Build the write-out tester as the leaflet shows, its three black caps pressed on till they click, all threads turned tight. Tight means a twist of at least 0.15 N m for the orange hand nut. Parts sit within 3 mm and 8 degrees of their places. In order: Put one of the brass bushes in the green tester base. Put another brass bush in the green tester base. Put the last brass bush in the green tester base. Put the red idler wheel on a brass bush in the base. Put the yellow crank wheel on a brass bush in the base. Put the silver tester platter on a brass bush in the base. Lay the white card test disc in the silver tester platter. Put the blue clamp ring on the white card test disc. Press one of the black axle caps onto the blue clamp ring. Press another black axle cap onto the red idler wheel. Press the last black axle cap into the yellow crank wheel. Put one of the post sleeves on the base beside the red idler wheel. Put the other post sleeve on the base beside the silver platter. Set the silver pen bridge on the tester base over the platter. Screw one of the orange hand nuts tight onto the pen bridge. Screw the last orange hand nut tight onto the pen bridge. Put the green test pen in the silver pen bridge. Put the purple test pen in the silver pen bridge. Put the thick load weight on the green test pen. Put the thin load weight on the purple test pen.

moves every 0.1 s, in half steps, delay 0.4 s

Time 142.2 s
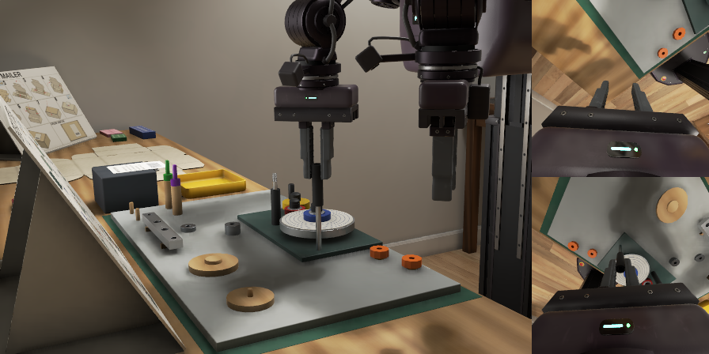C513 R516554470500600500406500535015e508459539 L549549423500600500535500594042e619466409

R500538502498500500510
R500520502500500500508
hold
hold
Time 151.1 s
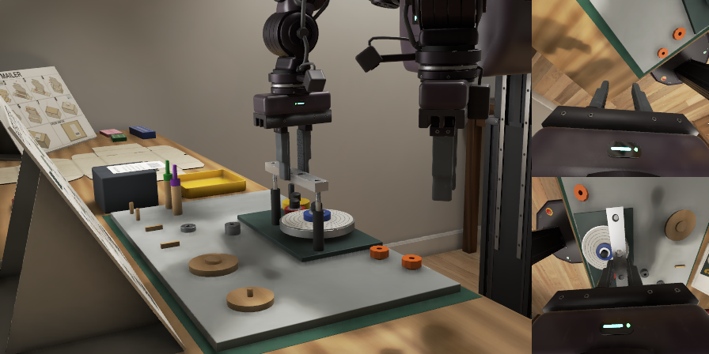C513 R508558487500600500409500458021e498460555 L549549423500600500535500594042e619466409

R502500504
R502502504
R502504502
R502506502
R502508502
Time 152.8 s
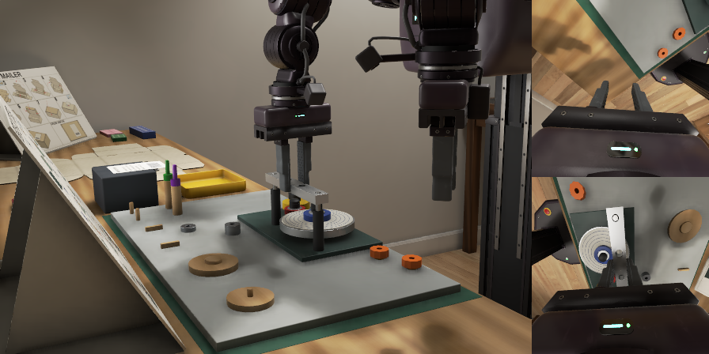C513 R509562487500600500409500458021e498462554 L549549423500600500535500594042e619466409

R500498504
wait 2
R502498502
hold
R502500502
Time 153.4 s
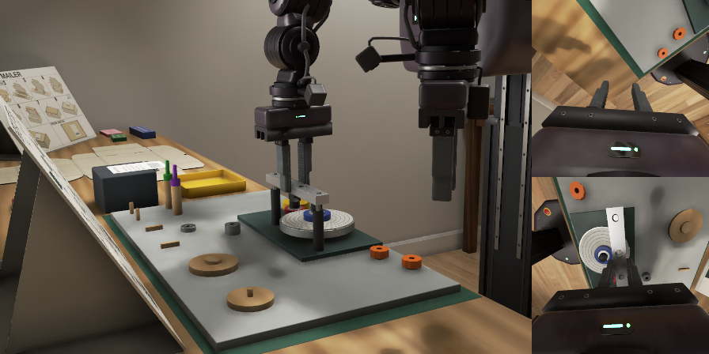C513 R509562487500600500409500458021e498462554 L549549423500600500535500594042e619466409

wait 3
R502500502
R502502502
R502504502
R502506502
R500508504
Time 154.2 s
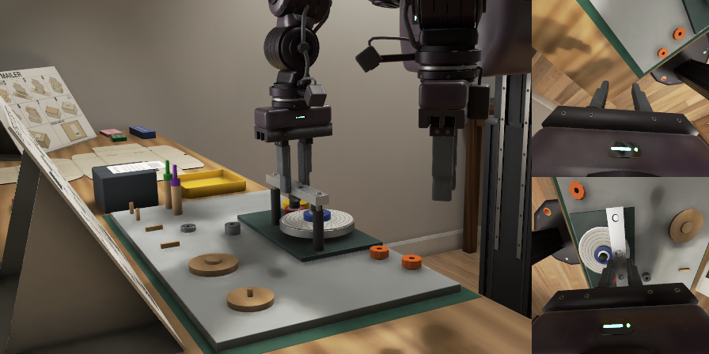C513 R509563487500600500409500458021e498463554 L549549423500600500535500594042e619466409

R500508504500500500510
R502502502500500500508
R502498502
hold
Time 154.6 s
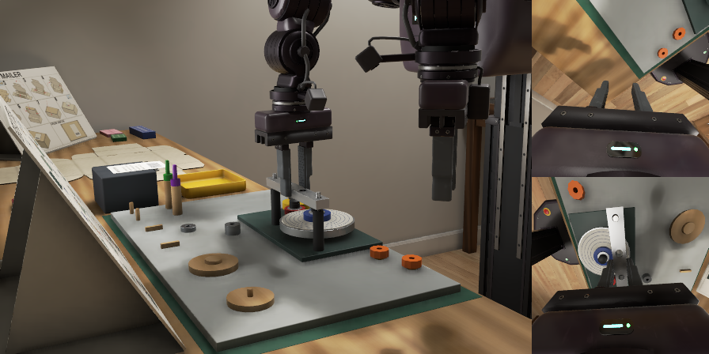C513 R509565487500600500409500458021e498464554 L549549423500600500535500594042e619466409

hold
hold
hold
hold
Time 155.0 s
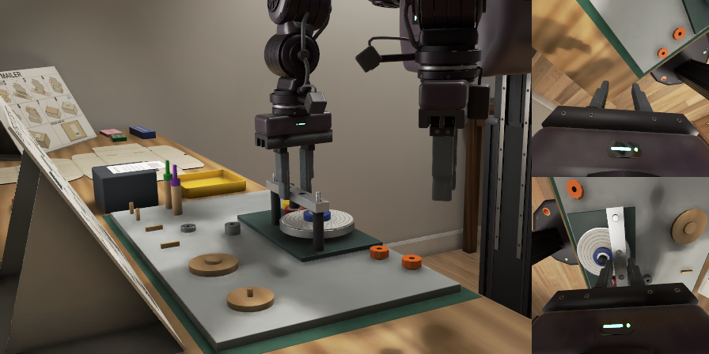C513 R509565487500600500409500458031e498464553 L549549423500600500535500594042e619466409

hold
hold
R500498502
hold
R500500502
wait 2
R500478504
R495458508500502500503
R478460525500508500500
R461470545500514500500e489476541
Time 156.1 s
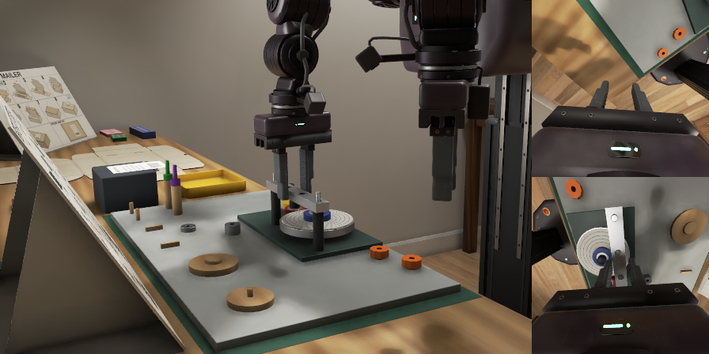C513 R508565487500600500409500458029e498464553 L549549423500600500535500594042e619466409

R445480562500520500500e484482557
R435486572500524500500
R430490575500526500500
R433490573500526500500 L502496502
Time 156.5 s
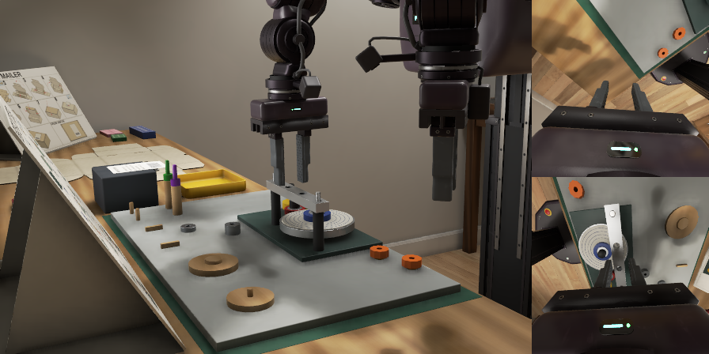C513 R505558490500600500407500462032e496459560 L549549423500600500535500594042e619466409

R433488573500524500500 L501490508
R433488573500524500500e498494560 L501488516
R432488575502526500500e500494554 L499508538
R432490575502526500500e502498550 L498536558
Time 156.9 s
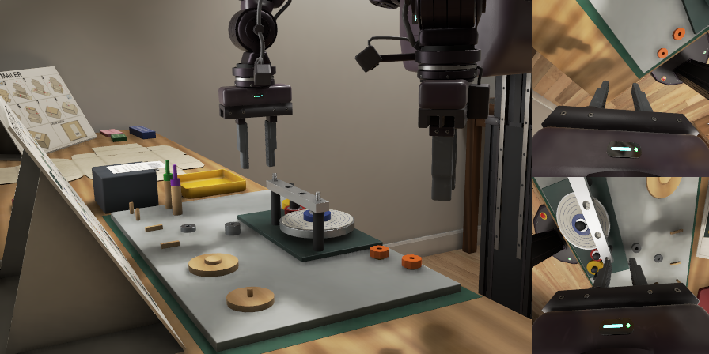C513 R492555504500600500403500478032e493458573 L549549423500600500535500594042e619466409

R430490575500526500500 L497554570
R431488573500524502500 L497560574
R431490573500524502500 L499560576
R433490573500526500500 L499562576e432504501
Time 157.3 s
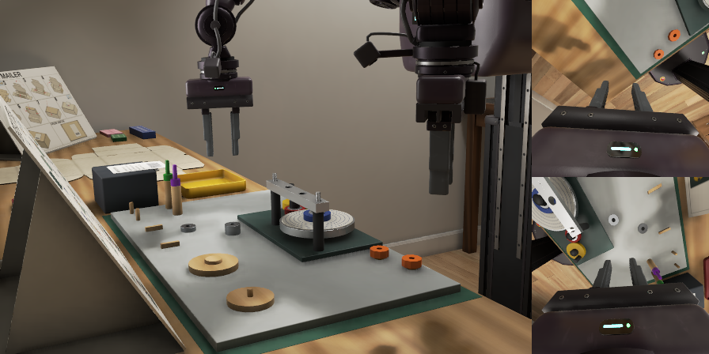C513 R477553520500600500400500497032e492457588 L549549427500600500535500594042e618465409

R435488572500524500500 L499564568e429518505
R439490566500522500500 L500562556e439536506
R456492549500518500500 L500550534
R474494530502512502500 L501534512
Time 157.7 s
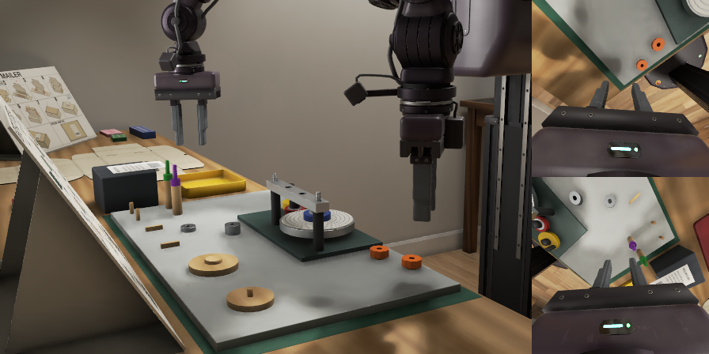C513 R459551538500600500402500519032e494458601 L548564445501600500535500594042e603466408

R489496513 L502516502
L502504500
R504498500500500500500
hold
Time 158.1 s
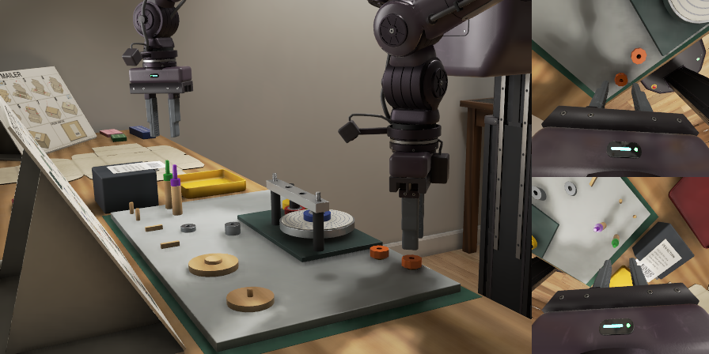C513 R447549551501600500406501534032e495458605 L548576455501600500535500594042e594472409

L502498500
hold
hold
hold
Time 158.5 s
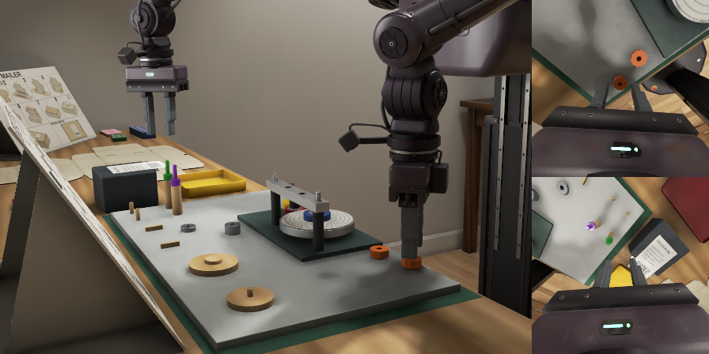C513 R447549552500600500406500535032e495458605 L548578455501600500535500594042e593473409

hold
R502498498
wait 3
L502510500
L502520500
L502522500
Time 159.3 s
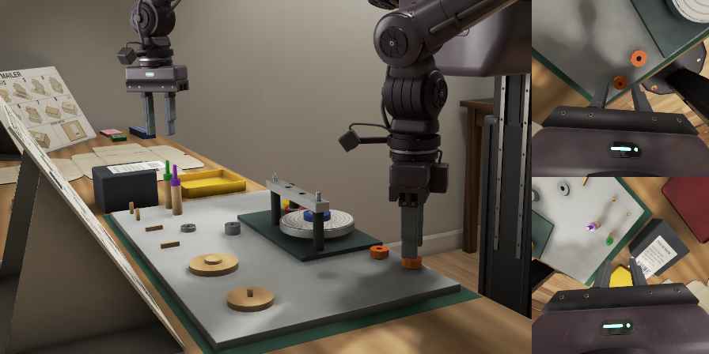C513 R447549551500600500406500535032e495458605 L548578455500600500535500594042e594473409

L502518500
L502510502
hold
hold
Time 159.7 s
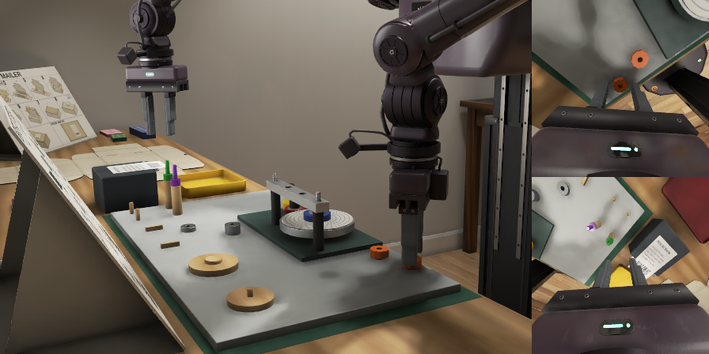C513 R447549551500600500406500535032e495458605 L548581455501600500535500594042e592474410

L502498500500500500473
hold
hold
L502500500
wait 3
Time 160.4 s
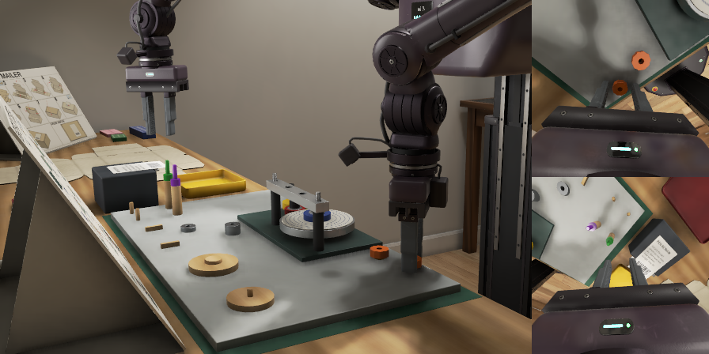C513 R447549551500600500406500535032e495458605 L548583455501600500535500594042e592475410

hold
hold
hold
L494478504
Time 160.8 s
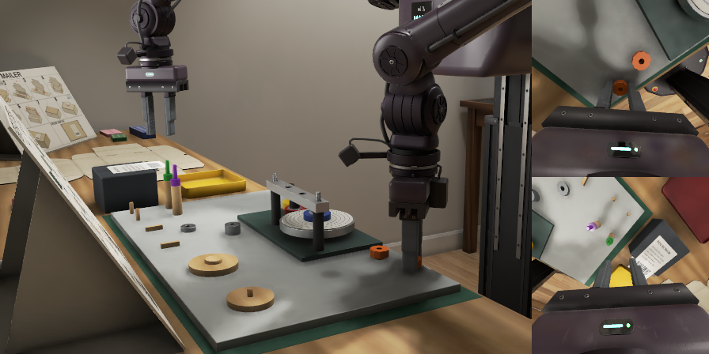C513 R447549551500600500406500535032e495458605 L548583455501600500535500594026e592475410

L483456509
L460442521
L440436532
R502500502 L429432535500500500500
L427432535
L429434535e439456536
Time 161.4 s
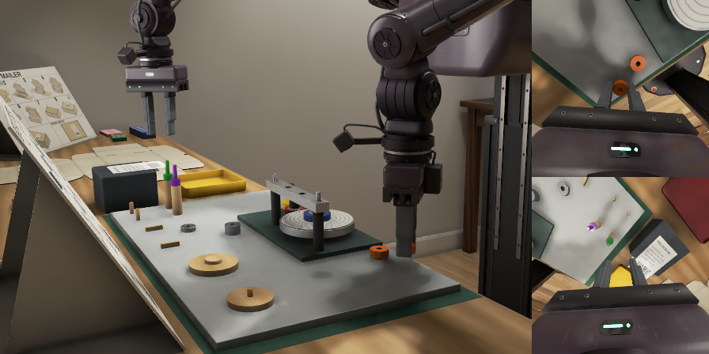C513 R447549551500600500406500535032e495458605 L543575457500600500535500594026e589472411

L431438533e441448542
L442452528e453462537
L458474521
L477500510
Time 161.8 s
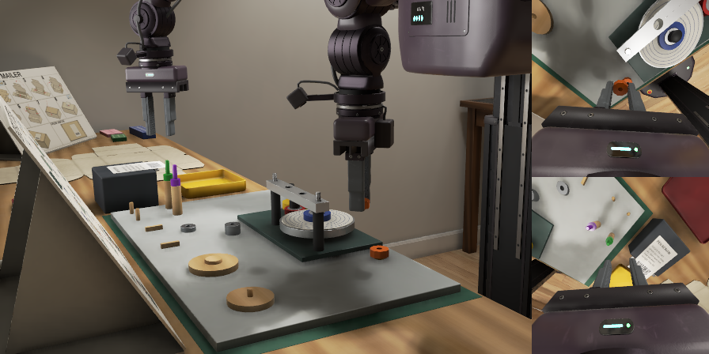C513 R447549552500600500406500535032e495458605 L529562464500600500535500594026e579467415

L494520502
L500518500
L502504500
hold
